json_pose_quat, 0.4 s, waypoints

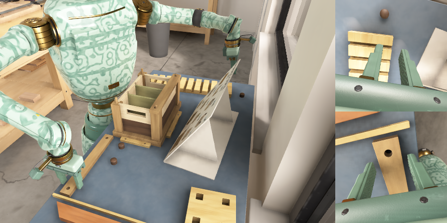R 491 -384 21, 0 0 -100, -87 -50 0, 52. L 513 450 154, 18 10 -98, 49 -87 0, 27. Base. Camera 1066 -485 682, -59 54 -60, 67 74 0
{"right": {"position": [0.491, -0.384, 0.021], "rotation": [0.002, 0.865, -0.502, -0.001], "gripper": 0.052}, "left": {"position": [0.513, 0.450, 0.154], "rotation": [0.026, -0.962, -0.251, -0.100], "gripper": 0.027}, "base": [0.000, 0.000, 0.000]}

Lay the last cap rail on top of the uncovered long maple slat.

{"right": {"position": [0.490, -0.384, 0.016], "rotation": [0.002, 0.865, -0.502, 0.000]}, "left": {"position": [0.513, 0.450, 0.153]}}
